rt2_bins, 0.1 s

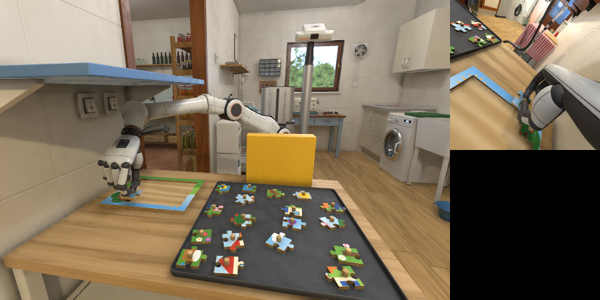R 708 -491 50, 6 0 -100, 99 12 6, 0, tips 24 51 154, 26 78 156, 9 64 89, -14 61 80, -31 59 72. Base. Camera 1304 -63 377, -95 -18 -26, -18 98 -1

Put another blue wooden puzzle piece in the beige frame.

0 119 124 126 129 129 132 255 128 128 128 128 128 128 128 128 128 128 128 128 128 128 128 128 128 128
